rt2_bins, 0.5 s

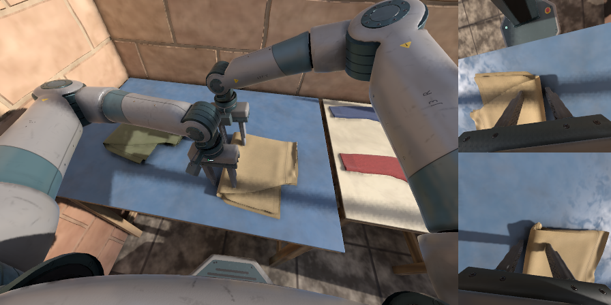R 586 31 33, -2 -17 -98, -11 -98 17, 59. L 409 53 32, -2 -17 -99, 12 98 -17, 58. Base. Head 6 53. Camera 130 9 563, 60 6 -80, 10 -100 0

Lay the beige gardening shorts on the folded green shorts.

0 128 128 123 128 128 128 138 128 128 123 128 128 128 140 128 128 128 128 128
